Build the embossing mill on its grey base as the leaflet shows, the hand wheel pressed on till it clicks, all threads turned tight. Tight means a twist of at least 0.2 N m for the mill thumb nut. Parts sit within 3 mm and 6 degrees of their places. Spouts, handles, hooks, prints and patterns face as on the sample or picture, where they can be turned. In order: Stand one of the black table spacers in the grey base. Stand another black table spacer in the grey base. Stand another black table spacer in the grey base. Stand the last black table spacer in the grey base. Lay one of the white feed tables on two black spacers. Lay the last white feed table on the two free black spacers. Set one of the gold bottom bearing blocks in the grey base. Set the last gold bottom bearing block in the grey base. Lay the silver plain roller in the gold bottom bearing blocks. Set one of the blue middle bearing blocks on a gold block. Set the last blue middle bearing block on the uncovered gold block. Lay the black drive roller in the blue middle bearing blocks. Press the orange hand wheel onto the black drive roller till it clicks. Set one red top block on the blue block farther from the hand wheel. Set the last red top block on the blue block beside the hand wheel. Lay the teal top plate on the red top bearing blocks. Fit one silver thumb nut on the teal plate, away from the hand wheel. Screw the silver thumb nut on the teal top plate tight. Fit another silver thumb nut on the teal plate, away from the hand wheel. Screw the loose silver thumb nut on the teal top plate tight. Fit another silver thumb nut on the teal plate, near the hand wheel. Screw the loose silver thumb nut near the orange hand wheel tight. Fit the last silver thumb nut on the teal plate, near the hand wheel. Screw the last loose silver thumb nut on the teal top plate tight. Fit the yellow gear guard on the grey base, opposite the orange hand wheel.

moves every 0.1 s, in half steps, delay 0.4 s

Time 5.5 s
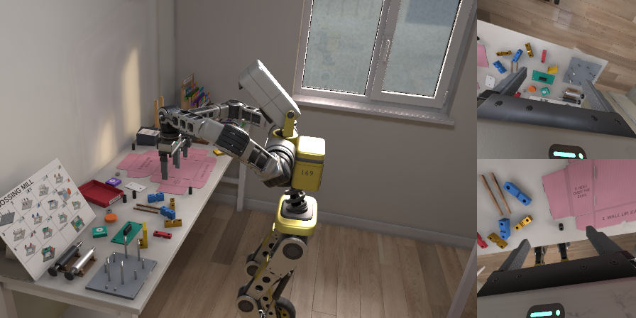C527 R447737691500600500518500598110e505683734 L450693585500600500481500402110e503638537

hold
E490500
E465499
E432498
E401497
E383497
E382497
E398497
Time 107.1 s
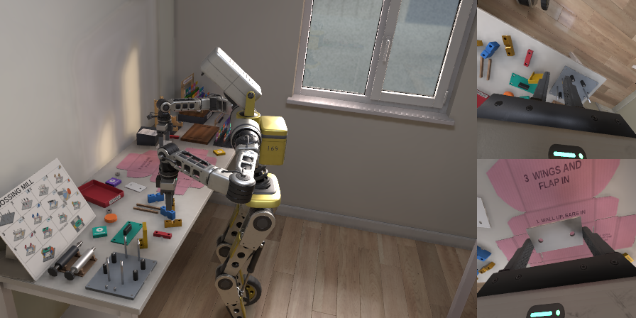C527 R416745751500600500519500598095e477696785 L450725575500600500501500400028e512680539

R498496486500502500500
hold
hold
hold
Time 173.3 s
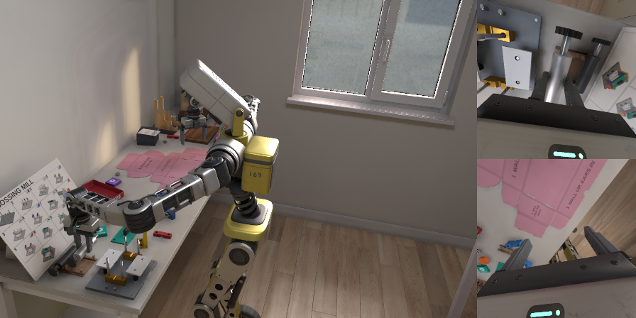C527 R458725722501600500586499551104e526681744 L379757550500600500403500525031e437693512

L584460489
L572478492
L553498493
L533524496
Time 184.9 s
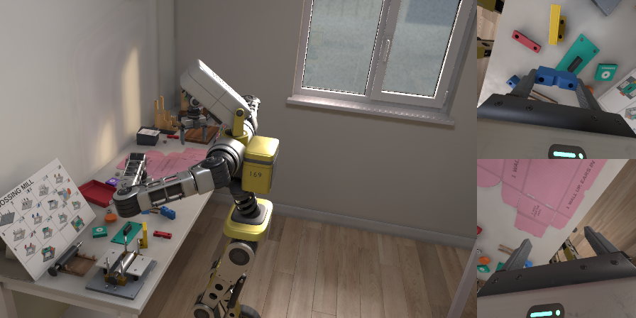C527 R458725722501600500586500551104e526681744 L415751606500600500401500489073e423697537

L493480400498512500500
L493480400498514500500
L493480400500514500500
L493478400500514500500
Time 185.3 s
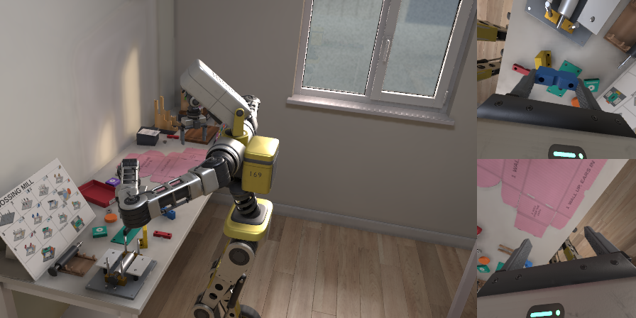C527 R458725722501600500586499551104e526681744 L413745581500600500400500500073e436691512

L491478402498514500500
L491480402498514500500
L493484404500514500500
L495494417500512500500
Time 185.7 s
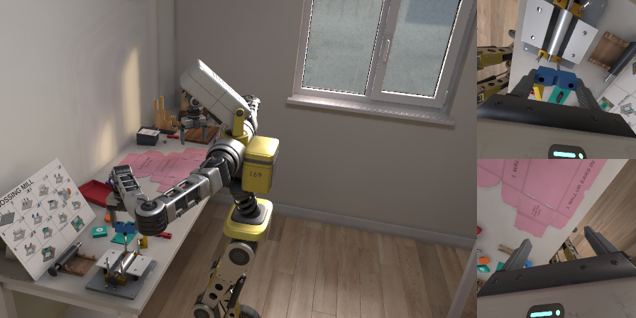C527 R458725722501600500586499551104e526681744 L412742561500600500400500510073e448687502

L495506435500510500500
L496520457
L497528475498502500500
L499524490
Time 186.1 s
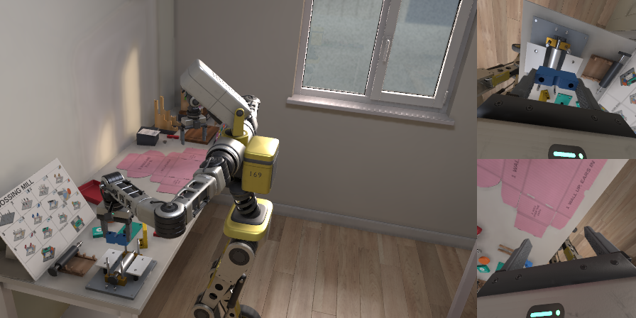C527 R458725722501600500586499551104e526681744 L410738540500600500402500520073e463682493

L500518498
L500510500
hold
hold
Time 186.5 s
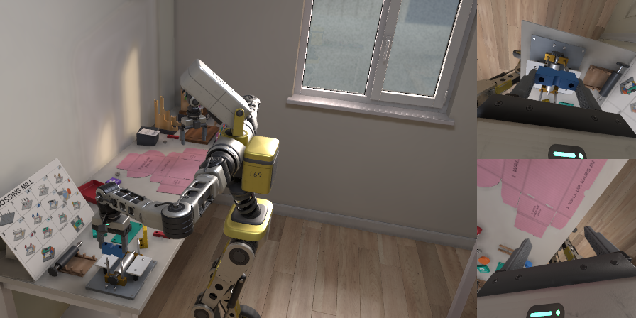C527 R458725722501600500586499551104e526681744 L409743531500600499403500524073e468681491

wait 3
L500500500502502500500
L500504500
L500508498
L500510500
L500510500
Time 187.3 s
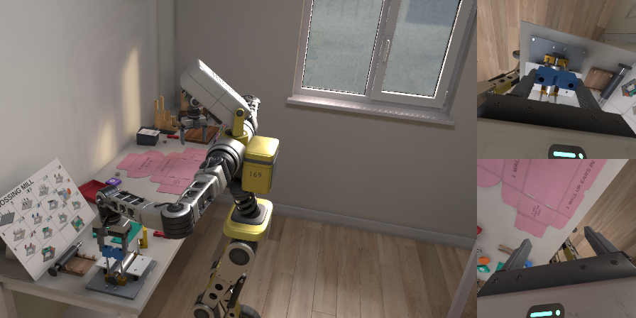C527 R458725722501600500586499551104e526681744 L409744531500600500403500524073e468681491

L500510500
L500510500502500500500
L500512500
L500510500
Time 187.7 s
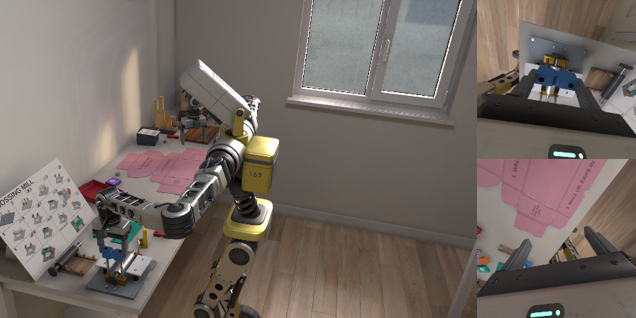C527 R458725722501600500586499551104e526681744 L409746531500600500403500524073e468681491

L500510500
L500510500
L500510500
L500510500
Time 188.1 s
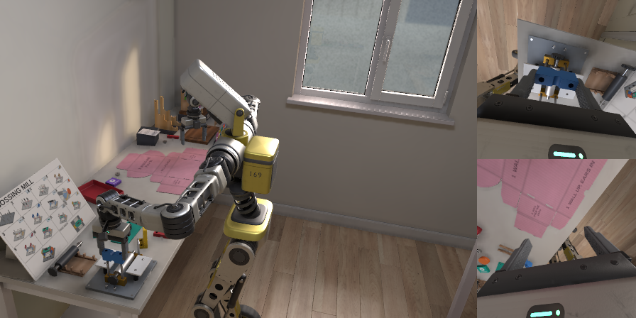C527 R458725722501600500586499551104e526681744 L409748531500600501403500524073e468681491

L500512500
L500510500
L500510500
hold
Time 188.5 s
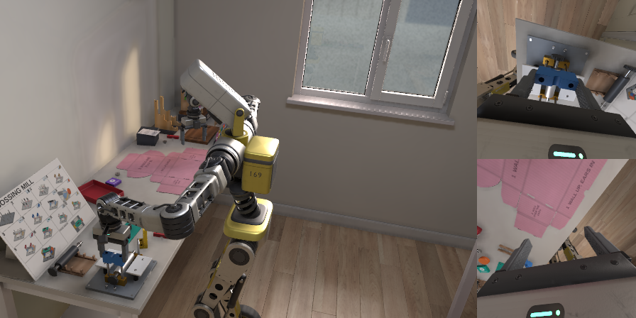C527 R458725722501600500586499551104e526681744 L409751531500600501403500524073e468681491

L500502500
hold
hold
L500508500
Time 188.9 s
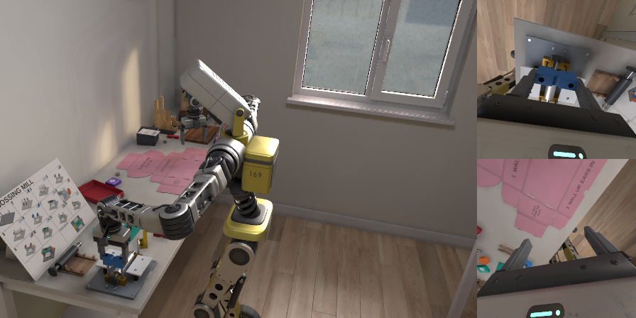C527 R458725722501600500586499551104e526681744 L409754531500600501403500524073e467682491

L500520500
L500532500498500500500
L500538498
L502538498
L500534498
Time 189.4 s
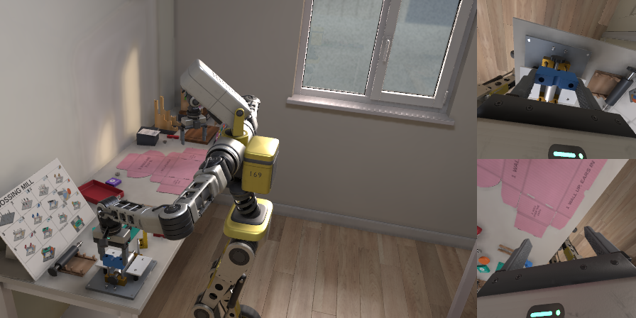C527 R458725722501600500586499551104e526681744 L409754531500600501403500524073e467682491

L500524498
L500512498
L500504500
hold
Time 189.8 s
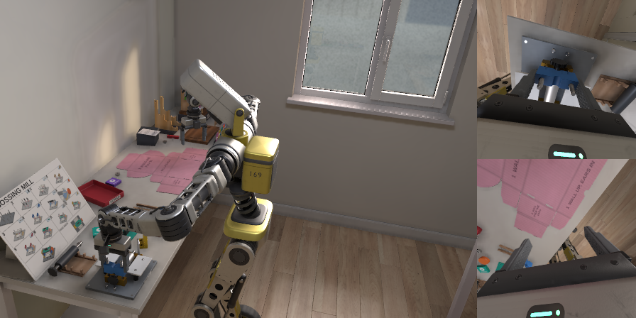C527 R458725723501600500586499551104e526681744 L409763531500600500403500524073e465684492

hold
hold
L500500498500500500510
L500500498500500500509
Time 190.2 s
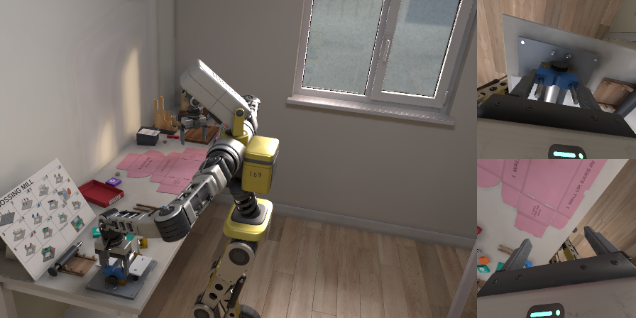C527 R458725722501600500586499551104e526681744 L409766531500600500403500524073e464685493

L500500500
hold
hold
hold
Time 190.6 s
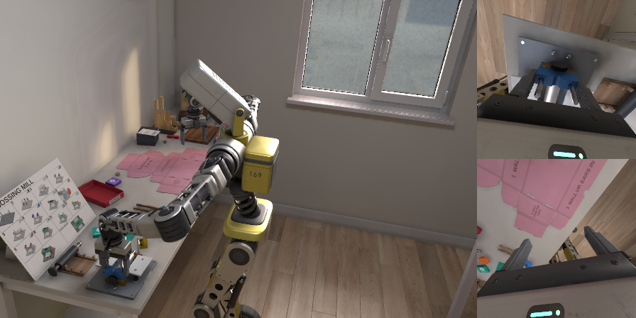C527 R458725722501600500586499551104e526681744 L409766531500600500403500524083e465684492

L500492500
L500480500
L500462500
L500446502
L501434504
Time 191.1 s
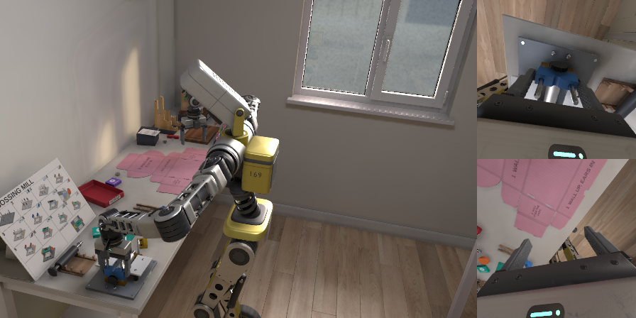C527 R458725722501600500586499551104e526681744 L409766531500600500403500524082e464685493

L503430510500502500500
L506444527500504500500
L510462546500504500508
L515482569500506500500
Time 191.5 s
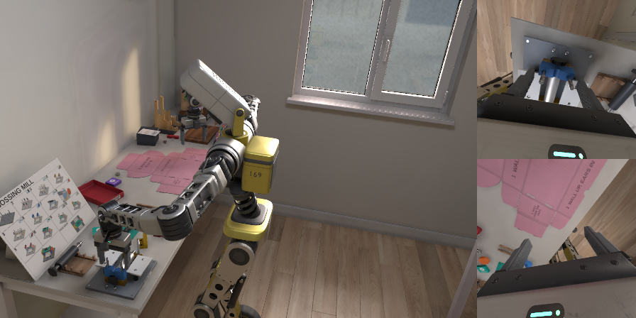C527 R458725722501600500586499551104e526681744 L409756531500600500403500524082e466683492

L521498586500510498500e455512516
L521508594500510498500e444512523
L521510598500510500500
L519510599500510500500
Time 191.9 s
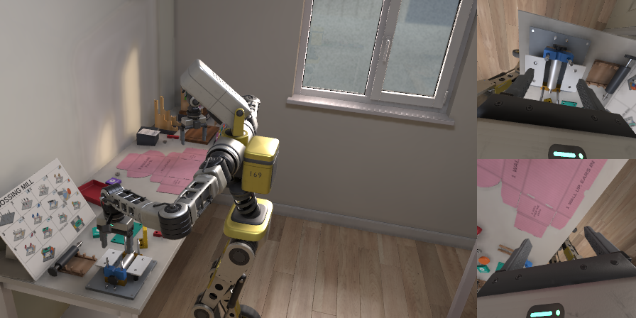C527 R458725722501600500586499551104e526681744 L412745541499600500404499528090e465682492

L519512599500510500500
L517512599500510500500
L519510599502510500500
L521510598502510500500
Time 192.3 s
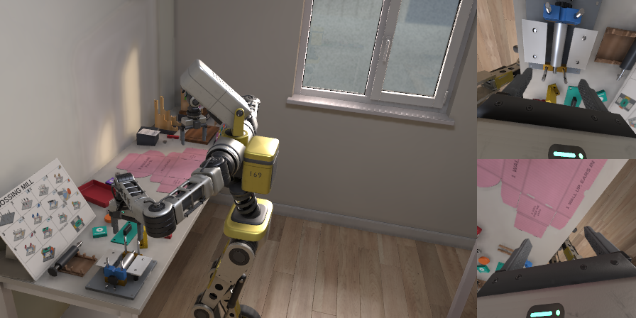C527 R458725722501600500586499551104e526681744 L416747563500600500406500535090e451686500

L525510596500510500500
L529512595500512500500e444520585
L533512595500512498500e450516588
L536510594500510500500
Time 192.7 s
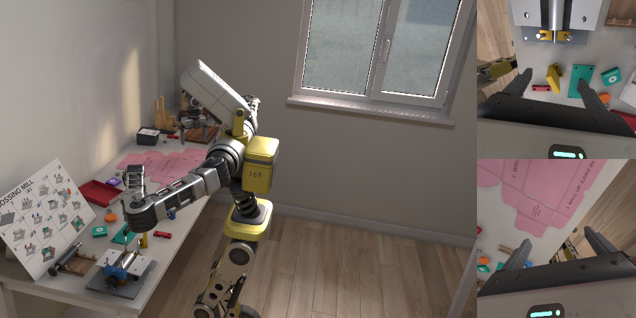C527 R458725722501600500586499551104e526681744 L421749585500600500409500542090e435692514

L536510594502510500500
L534510593502510500500
L531510595500510500500
L527512595500510500500
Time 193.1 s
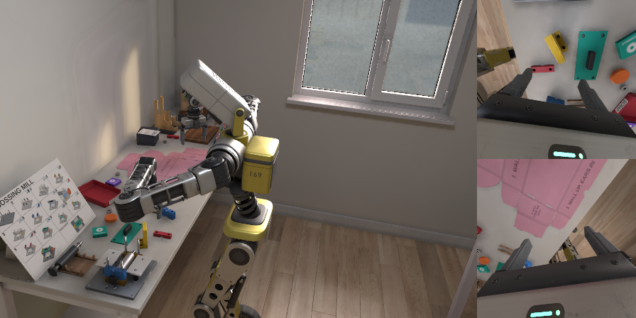C527 R458725722501600500586499551104e526681744 L427751603500600499413500549090e426696529

L524514590502510500500
L520524573502508500500
L516532557500506500500
L509538536
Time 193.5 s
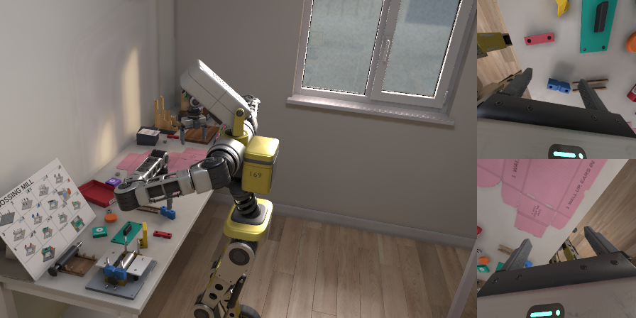C527 R458725722501600500586499551104e526681744 L434754624500600499417500556090e420700551

L504538519502502500500
L503530506
L500518502
L500510500
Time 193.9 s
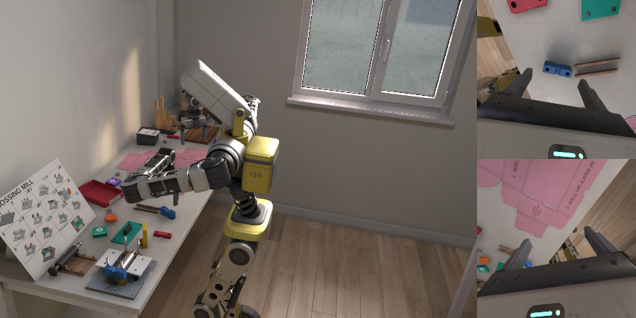C527 R458725722501600500586499551104e526681744 L438759640500600499420500560090e421704569

L500504498
hold
hold
hold
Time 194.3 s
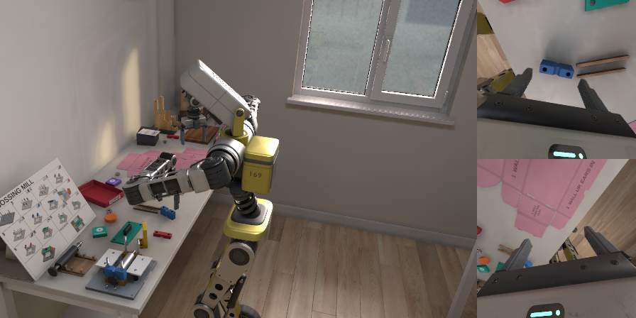C527 R458725722501600500586499551104e526681744 L439765641500600500421500561090e422707571

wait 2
L498504500
L498510500
L498518500
L498526500500498500500
L500530500
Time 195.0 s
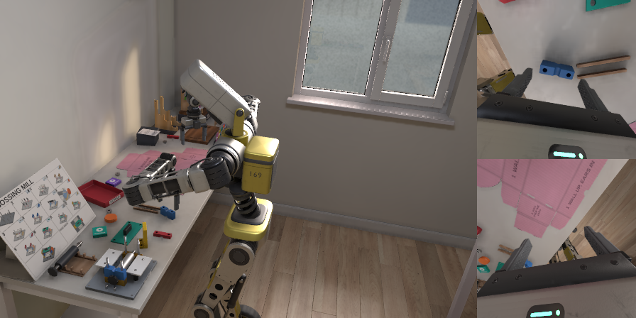C527 R458725722501600500586499551104e526681744 L438766641500600500421500561090e422708571

L502532500e504508503
L500524500
L498514500
L500508500
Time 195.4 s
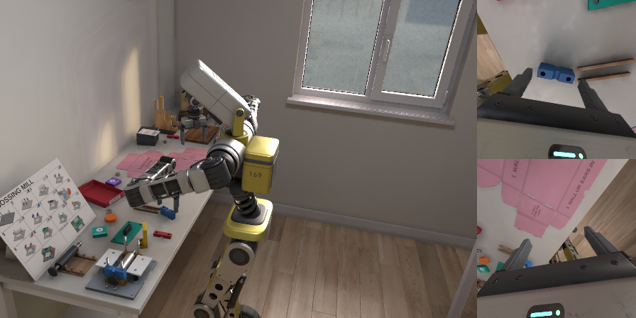C527 R458725722501600500586499551104e526681744 L438771641500600500420500560090e423710570

hold
hold
L500500500500500500472
hold
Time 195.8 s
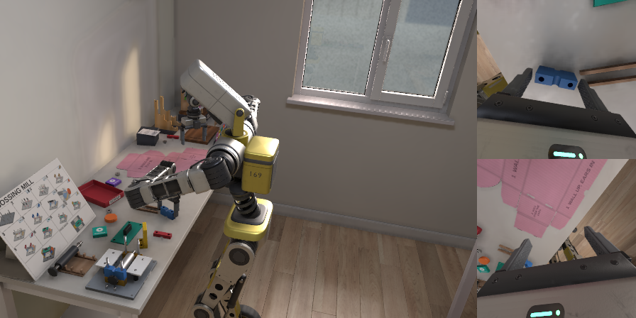C527 R458725722501600500586499551104e526681744 L438775641500600500420500560090e424711571

hold
hold
hold
hold
L500490500
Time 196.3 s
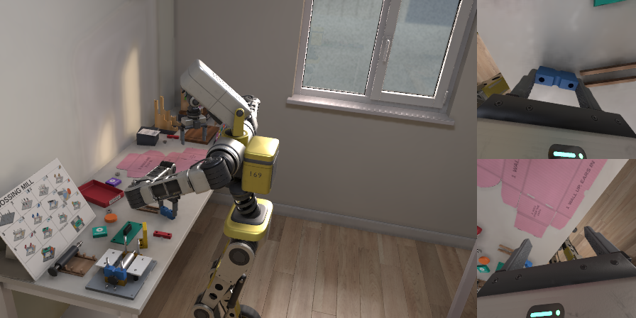C527 R458725722501600500586499551104e526681744 L438775641500600500420500560073e424711571

L500478500
L500460500
L500446498
L497436490
L493436477498496500500
L490444458498494500500
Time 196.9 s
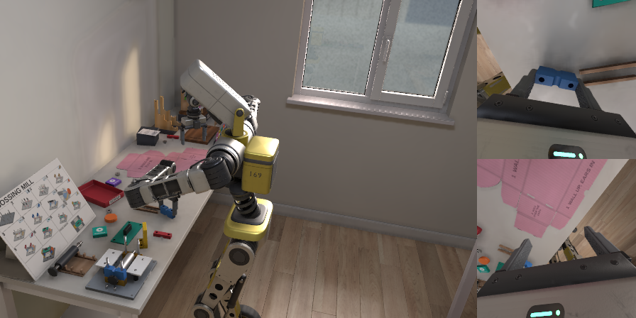C527 R458725722501600500586499551104e526681744 L438773641500600500420500560073e423710571

L484456439500492500500
L478468422500488500500
L474478410500486500500
L473480405500486498500
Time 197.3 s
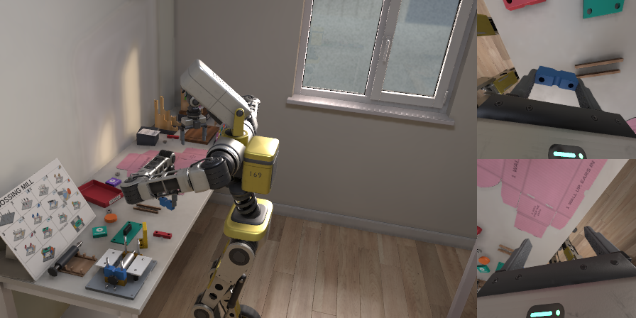C527 R458725722501600500586499551104e526681744 L437760638500600500419500559073e421704568

L473480403498486498500
L471482405498486500500e525470403
L468482407500486500500e535472406
L464480406500486500500e542474411
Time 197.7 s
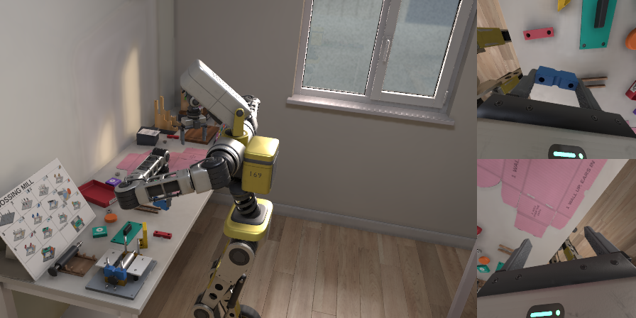C527 R458725722501600500586500551104e526681744 L432752619500600500414500551073e421699545

L464480406498486500500
L468480407498486500500
L474482408500486500500
L480484410500486500500
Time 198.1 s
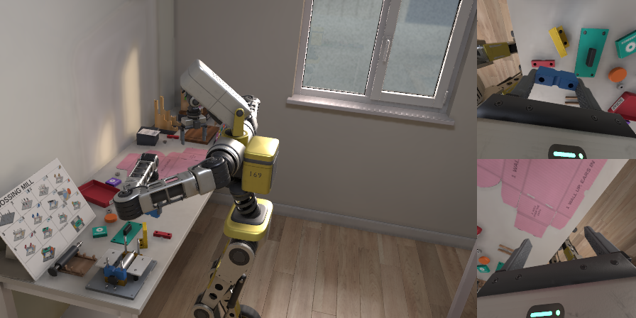C527 R458725723501600500586500551104e526681744 L426748601500600500409500542073e426695528

L486488413498488500500
L491496430498490502500
L495504449500492502500
L498508469500496500500
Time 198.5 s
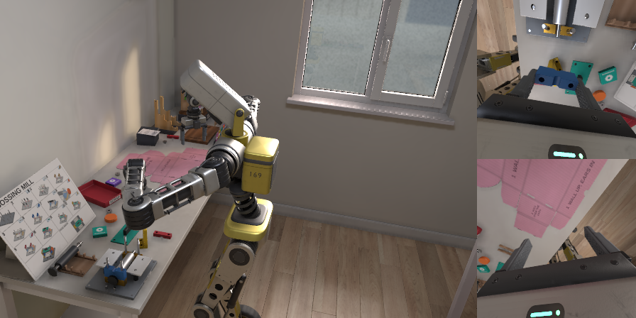C527 R458725722501600500586499551104e526681744 L419743577500600500405500531073e442688507

L498508486
L499506496
hold
hold
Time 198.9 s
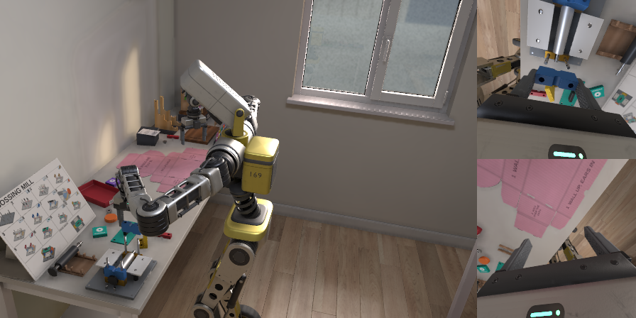C527 R458725722501600500586499551104e526681744 L417743563500600500403500524073e451686499

hold
hold
hold
hold
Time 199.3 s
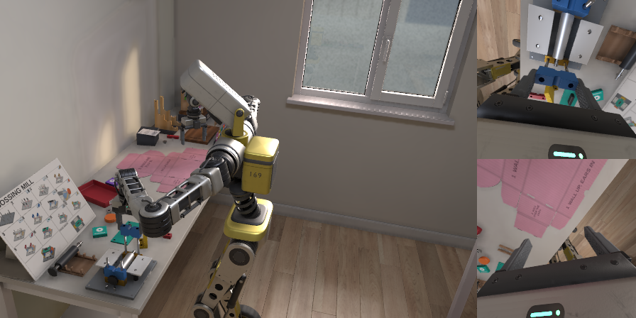C527 R458725722501600500586499551104e526681744 L417744562500600500403500524073e452686499

L500500502
L500504502500498500500
L500508500
L500510500
L500512500
L500512500
L500510500
L500510500
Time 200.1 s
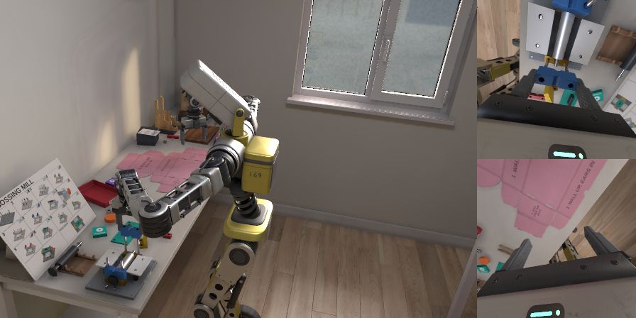C527 R458725722501600500586499551104e526681744 L417746562500600500403500523073e451687499

L500510500
L500510500
L500510500
L500510500
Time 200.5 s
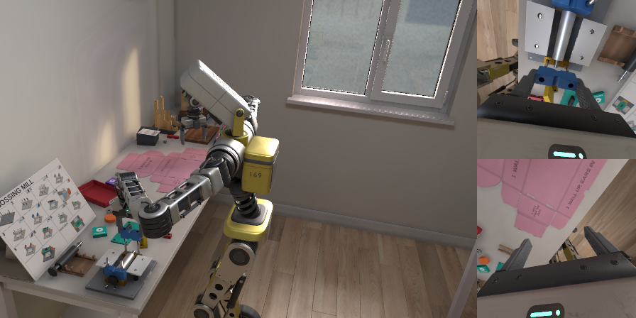C527 R458725722501600500586499551104e526681744 L417748562500600500403500523073e451687499

L500512500
L500512500
L500510500
L500508500
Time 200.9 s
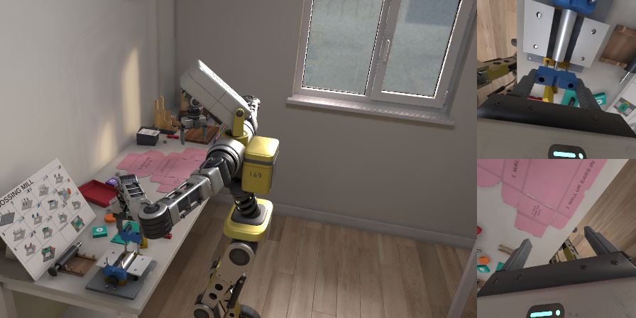C527 R458725722501600500586499551104e526681744 L417751562500600500403500523073e451688500

L500508500
hold
hold
L500500500
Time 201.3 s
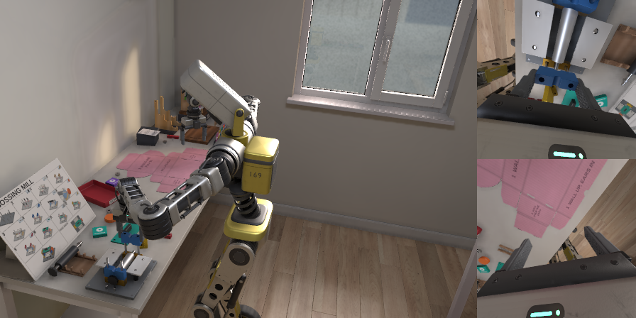C527 R458725722501600500586499551104e526681744 L417753562500600500403500523073e451689500

L500508500
L500518500
L500530500
L500538498
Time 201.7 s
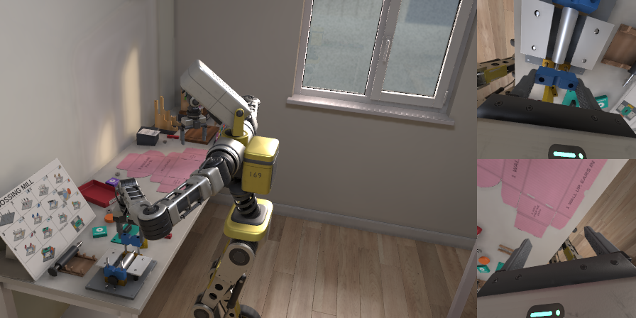C527 R458725722501600500586499551104e526681744 L417754562500600500403500523073e451689500

L500540498
L500534500502500502500
L500522500
L500510500
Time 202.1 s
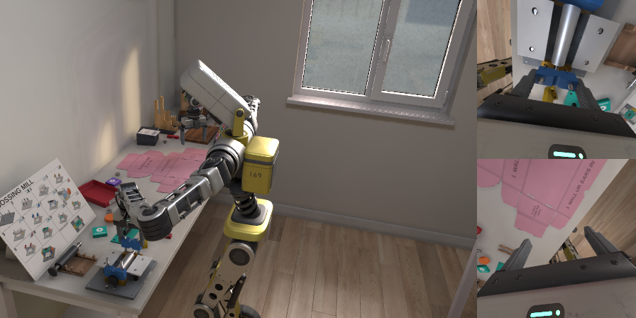C527 R458725722501600500586499551104e526681744 L417760562500600500403500523073e451691500

L500504500
Le495494503
L500502500500500500500
hold
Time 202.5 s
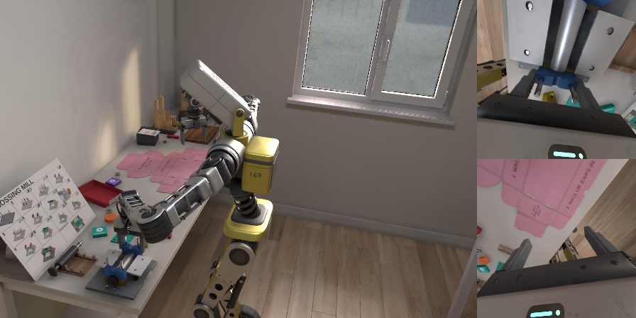C527 R458725722501600500586499551104e526681744 L417766562499600500403499523073e451692501

L500500500
hold
hold
hold
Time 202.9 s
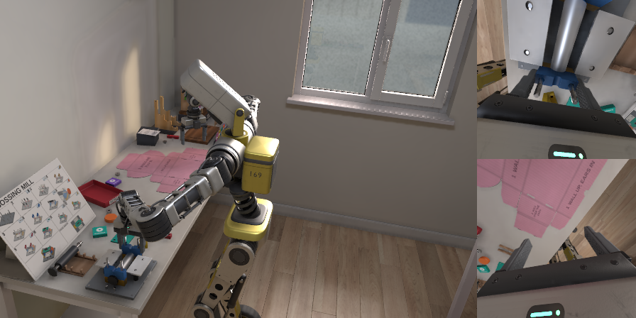C527 R458725722501600500586499551104e526681744 L417766562500600500403500523073e450692501

L500500500500500500510
L500500500500500500509
hold
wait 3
L500492500
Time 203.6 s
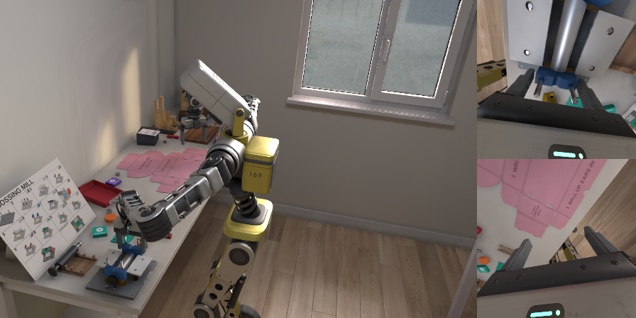C527 R458725722501600500586499551104e526681744 L417766562500600500403500523082e450692501

L500482500
L500464500
L500446500
L496434499
L488434498
L472450496
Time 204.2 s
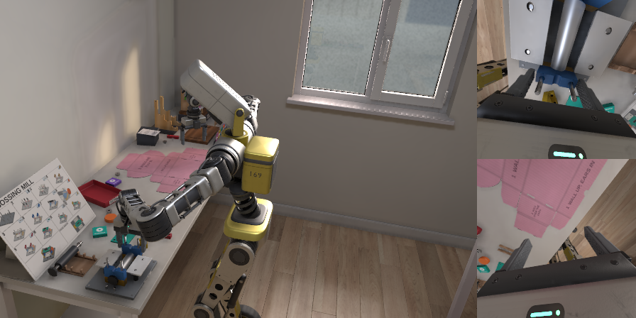C527 R458725722501600500586499551104e526681744 L417763562500600500403500523082e451690500

L452472493500500500466
L432498493
L415518490
L407528489
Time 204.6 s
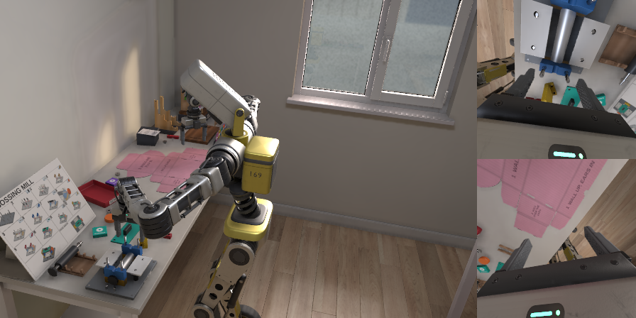C527 R458725722501600500586499551104e526681744 L415749562500600500403500523082e451687500

L405532489
L403534489e456508542
L403534489e455510548
L403530489
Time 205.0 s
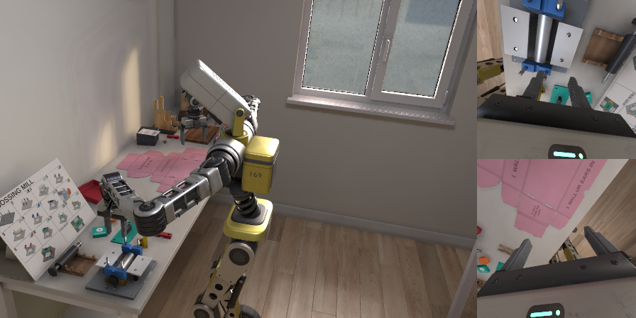C527 R458725722501600500586499551104e526681744 L401749560500600500403500523048e446689503

L407532487
L415530488
L428524492
L448516495
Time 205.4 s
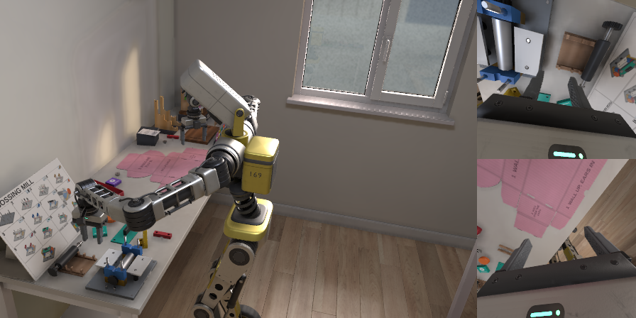C527 R458725722501600500586499551104e526681744 L377756558500600500403500523048e433693516

L468510496
L484506496
hold
hold
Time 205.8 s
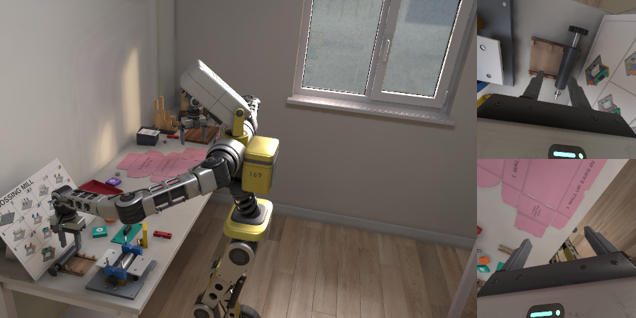C527 R458725722501600500586499551104e526681744 L362762556500600500403500523048e427695527

hold
L500500500
hold
hold
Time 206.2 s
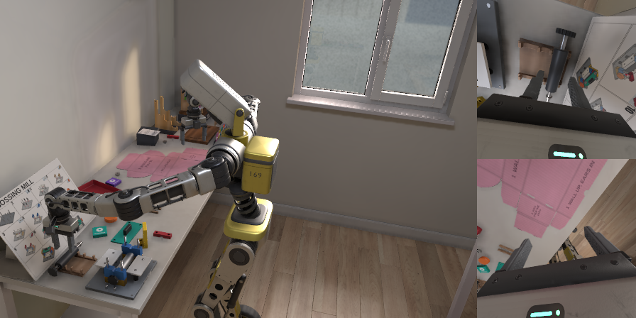C527 R458725722501600500586499551104e526681744 L357763555499600500403499523048e425696532

L500506502
L502514502
L502524502500502498500
L502532502
L502538502
L500538500
L500530500
